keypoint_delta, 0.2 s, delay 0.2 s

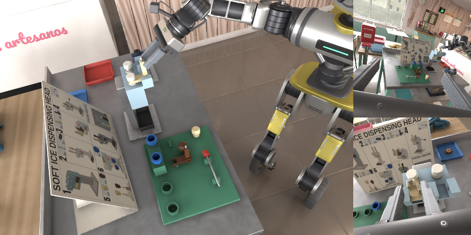R -146 523 646, -76 61 -23, -29 0 96, 30. L 517 438 273, -99 7 9, 8 -8 99, 110. Camera 833, -8 78 62, 99 11 0

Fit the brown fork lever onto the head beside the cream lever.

R549528495502501496500501504 L500500500500500500501500500
